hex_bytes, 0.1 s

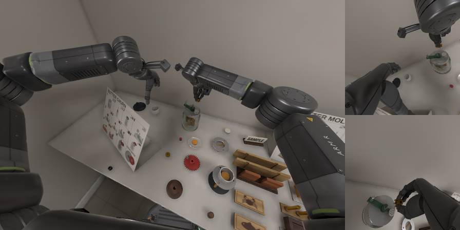R 146 398 522, -1 100 0, 73 1 68, 9, tips 15 32 124, 24 55 125, 6 57 125, -11 42 56, -22 42 51. L -88 310 437, 0 100 0, -20 0 -98, 96, tips 15 22 118, 21 -116 118, 4 -116 120, -13 -116 116, -28 -114 95. Base. Head 7 46. Camera 651, 0 72 69, 100 0 0

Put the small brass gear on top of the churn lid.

8257D27FB8017FE825FFF800800800800800800800800800800800800800800800800800800800800800000800800800800800800800800800800800800800800800800800800800800
